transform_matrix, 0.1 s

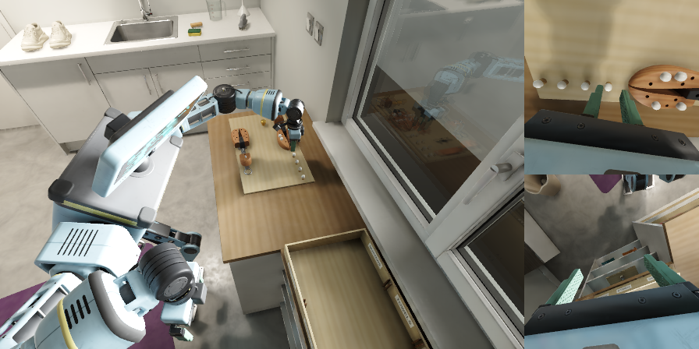R 363 -353 294, 0 0 -100, 0 100 0, 110. L 629 436 78, 0 0 -100, -7 100 0, 31. Base. Camera 544 -526 945, -5 67 -74, 100 4 -2
right matrix: -1.000 0.001 0.002 0.363 0.001 1.000 -0.001 -0.353 -0.002 -0.001 -1.000 0.294; gripper: 0.110
left matrix: -0.997 -0.072 -0.003 0.629 -0.072 0.997 -0.004 0.436 0.003 -0.003 -1.000 0.078; gripper: 0.031
base: 0.000 0.000 0.000

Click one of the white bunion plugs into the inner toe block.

right matrix: -1.000 0.001 0.003 0.362 0.001 1.000 -0.001 -0.353 -0.003 -0.001 -1.000 0.295
left matrix: -1.000 0.010 -0.005 0.639 0.010 1.000 -0.002 0.433 0.005 -0.002 -1.000 0.069
